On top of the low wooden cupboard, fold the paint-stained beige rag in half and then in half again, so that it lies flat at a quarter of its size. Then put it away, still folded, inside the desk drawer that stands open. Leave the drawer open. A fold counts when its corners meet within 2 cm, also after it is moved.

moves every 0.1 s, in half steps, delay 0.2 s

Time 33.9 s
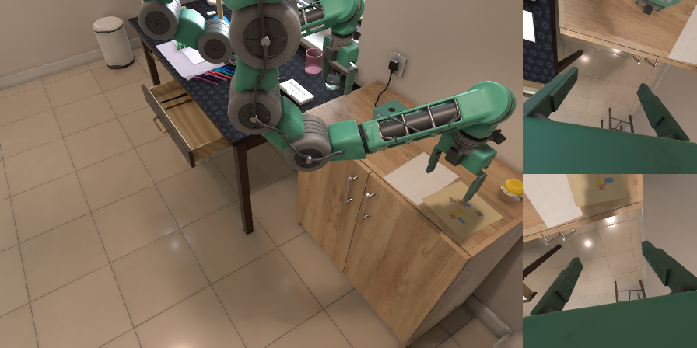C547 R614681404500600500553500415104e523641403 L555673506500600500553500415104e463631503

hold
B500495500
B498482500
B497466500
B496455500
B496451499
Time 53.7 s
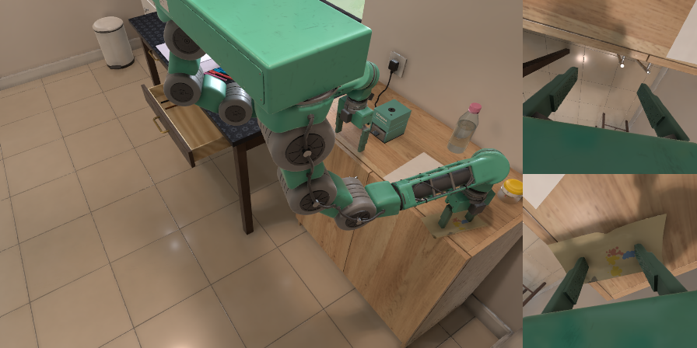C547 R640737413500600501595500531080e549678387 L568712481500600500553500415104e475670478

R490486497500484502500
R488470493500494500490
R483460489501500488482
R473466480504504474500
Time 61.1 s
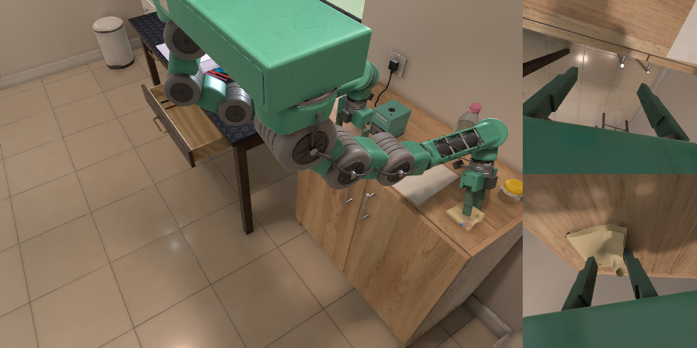C547 R654733418499590456582526550044e571658405 L568712481500600500553500415104e475670478

R502484506515566485500
R500492504517580481500
R500494506517582481500
R500496508517582481500
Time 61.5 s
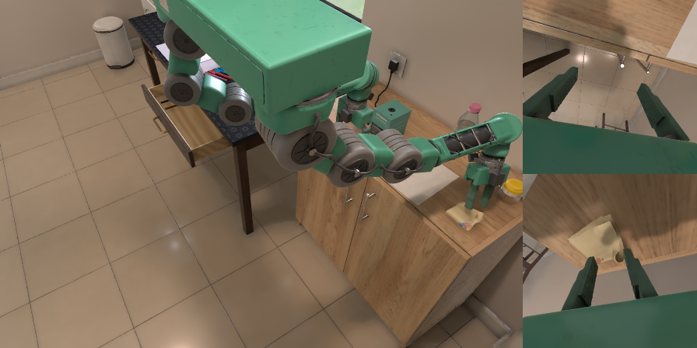C547 R655728419492593464597515519044e574655405 L568712481500600500553500415104e475670478

R502496508517580481500
R504494508519580481500
R504492506519582481500
R506494506517578481500
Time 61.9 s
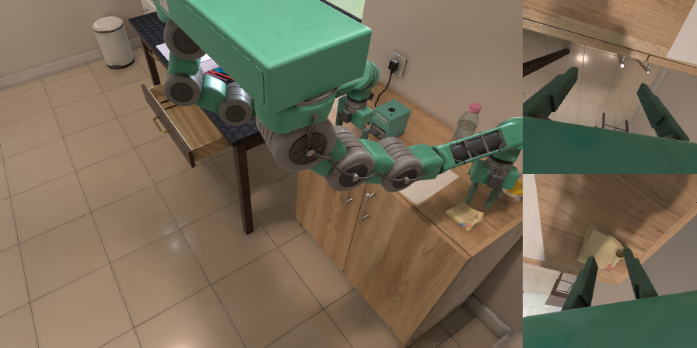C547 R656727421490598481593503464044e574658400 L568712481500600500553500415104e475670478

R506494506515570483500
R506496504511556487500
R504496502508538492500
R502498500504518496500
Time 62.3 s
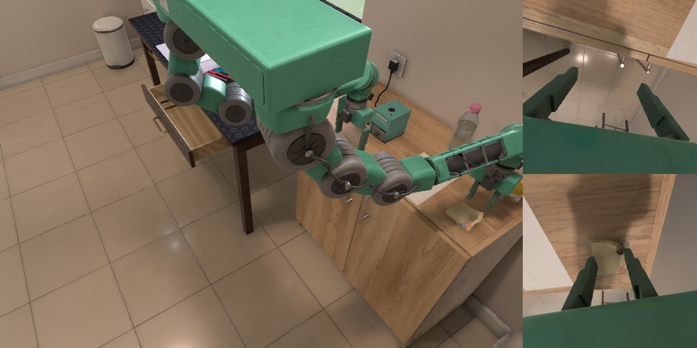C547 R657726422497600497563499422044e569665396 L568712481500600500553500415104e475670478

R502500502502506498500
hold
R500500500
hold
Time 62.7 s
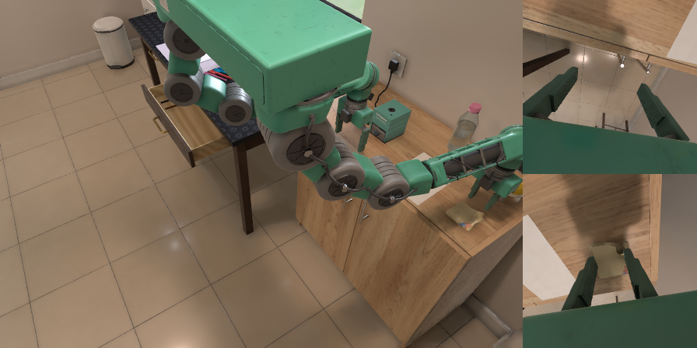C547 R657726422500600500553500415044e567667394 L568712481500600500553500415104e475670478

R498506498
R494518494
R487532491500502500500
R481544487
R483544489502502500500
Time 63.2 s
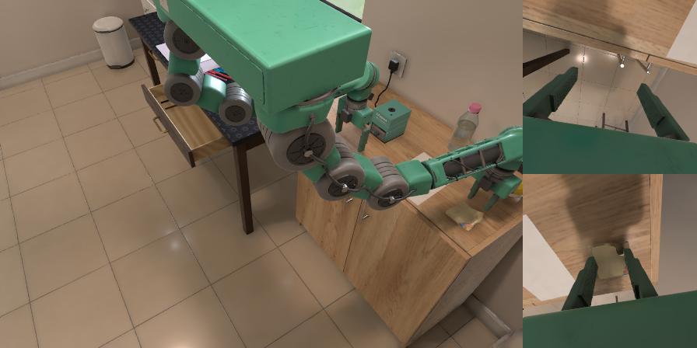C547 R657727422500600500553500415044e567668394 L568712481500600500553500415104e475670478

R490534495
R498520498
R500518500
R500518500
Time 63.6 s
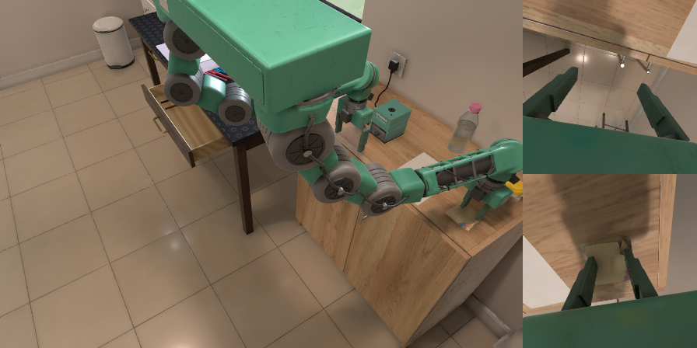C547 R654735420499600500552501414044e563671392 L568712481500600500553500415104e475670478

R500514500
R500506500500498498500
R494504498500490500500
R488504497500478500500
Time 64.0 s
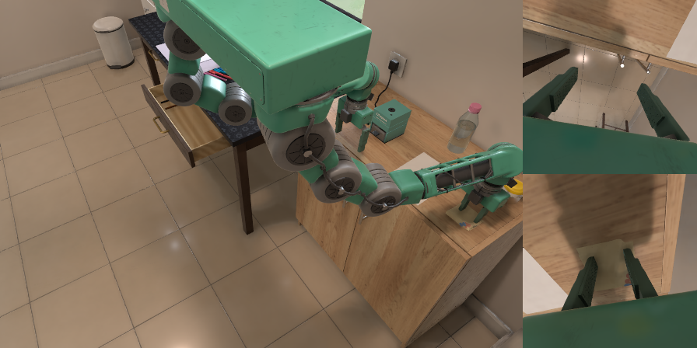C547 R654738420500600500552501414044e564671392 L568712481500600500553500415104e475670478

R480504493500460500500
R471504490500444500500
R467504488500432500500
R465504488500428502500
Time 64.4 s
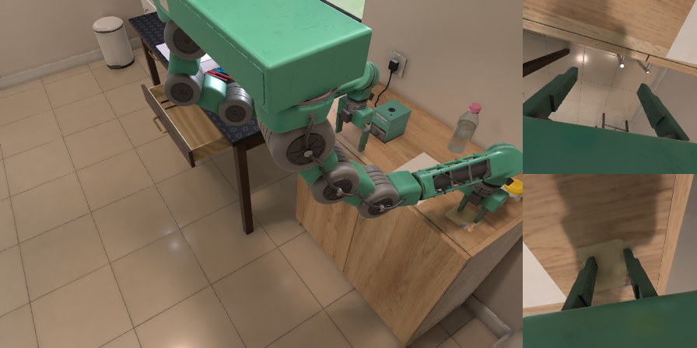C547 R652738419500600500564500423044e561673392 L568712481500600500553500415104e475670478

R465504488500428502500
R465504488500426500500
R465504488498426500500
R463504488498428500500
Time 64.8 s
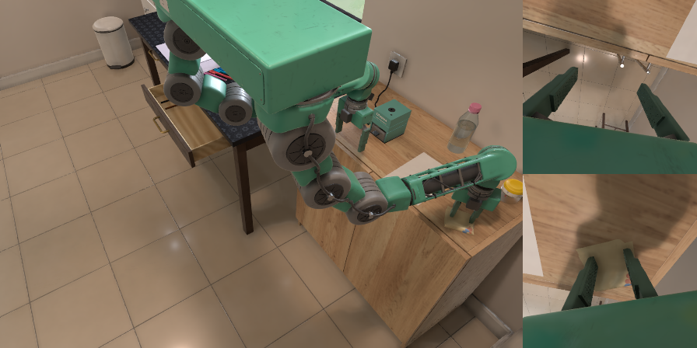C547 R646738417500600501592500461044e555677390 L568712481500600500553500415104e475670478

R465504490500428502500
R465504488500426502500
R467504488500426502500
R467504486500436500500
